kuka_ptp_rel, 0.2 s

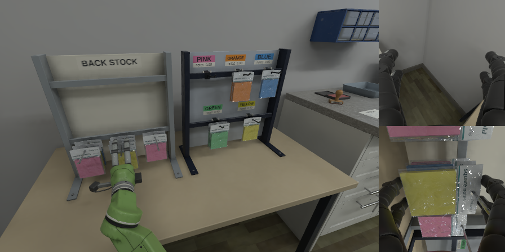R joints -44 7 53 60 -39 -50 56, 663 178 120, 98 20 0, 0 0 100, 112, tips 18 -64 147, 18 65 147, -18 65 147, -18 -62 147. L joints 58 22 73 95 122 144 -135, 325 587 371, 52 83 -20, 85 -48 21, 126, tips 18 74 147, 18 -74 147, -18 -74 147, -18 74 147. Torso joints 377. Base. Head -5 27. Camera 123 -6 513, 89 -8 -46, -9 -100 0

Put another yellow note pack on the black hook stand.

R: PTP_REL {A1 -0.44, A2 -1.23, A3 1.01, A4 1.12, A5 0.56, A6 -1.00, A7 -0.39}
R: GRIP(97.5)
R: SET_ring({ring_x 0.0, ring_y 0.8, ring_z 1.0})
L: PTP_REL {A1 0.04, A2 -0.01, A3 0.05, A4 -0.01, A5 0.00, A6 0.05, A7 -0.03}
